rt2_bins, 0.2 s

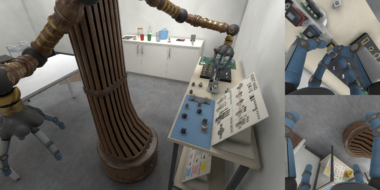R 49 -638 981, 0 0 -100, 0 100 0, 195, tips 0 -110 179, 109 0 179, 0 109 179, -109 0 179. L 645 490 933, -9 -13 -99, -99 -4 10, 11, tips 0 16 177, 35 0 180, -1 -15 178, -35 0 177. Base. Camera 581 -784 1448, -37 74 -56, 90 43 -3

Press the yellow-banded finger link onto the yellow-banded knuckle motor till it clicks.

0 128 128 128 128 128 128 0 128 128 128 128 128 128 128 128 128 128 128 128 128 128 130 128 128 128 255 128 128 128 128 128 128 128 128 128 128 128 128 128 128 128
